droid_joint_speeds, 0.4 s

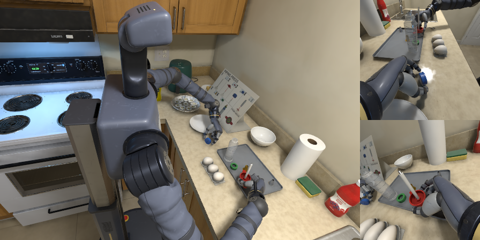R joints 25 34 -42 90 80 -32 23, 544 -51 960, -12 82 -56, 99 15 0, 31, tips 15 15 125, 16 77 125, 6 45 63, -10 43 56, -22 42 51. L joints 69 54 -102 73 144 -60 -57, 461 251 939, -51 -29 -81, -51 86 1, 32, tips 15 -14 124, 15 -79 126, 6 -43 74, -10 -40 66, -22 -39 59. Torso joints 830. Base. Camera 50 -524 1719, 21 77 -61, 98 -20 9

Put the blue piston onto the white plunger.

[0.00, 0.00, 0.00, 0.00, 0.00, 0.00, 0.01, 0.83, 0.005, 0.000, -0.002, 0.000, 0.000, 0.000, 0.000, 0.000, 0.000, 0.000, 0.000, 0.000, 0.000, 0.000, 0.000, -0.20, -0.16, 0.23, -0.39, 0.12, -0.41, 0.00, 0.66, 0.000, 0.000, 0.000, 0.000, 0.000, 0.000, 0.000, 0.000, 0.000, 0.000, 0.000, 0.000, 0.000, 0.000, 0.000, -0.001, 0.000, 0.000, 0.000]
